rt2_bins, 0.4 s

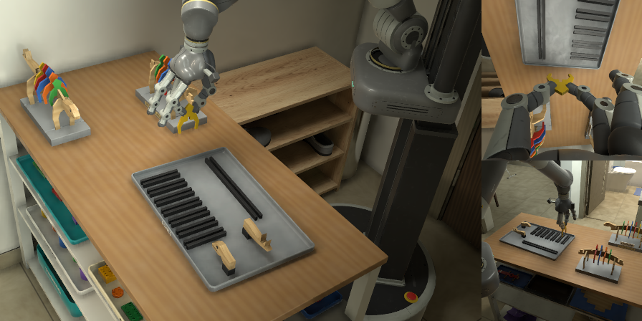R 605 264 196, 5 5 -100, 78 63 7, 15, tips 0 -21 175, 30 95 176, 0 17 177, -30 95 176. Camera 418 1649 1127, 2 -79 -62, -99 -10 9

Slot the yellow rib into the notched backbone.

0 149 52 145 127 128 131 254 128 128 128 128 128 128 128 128 128 128 128 128
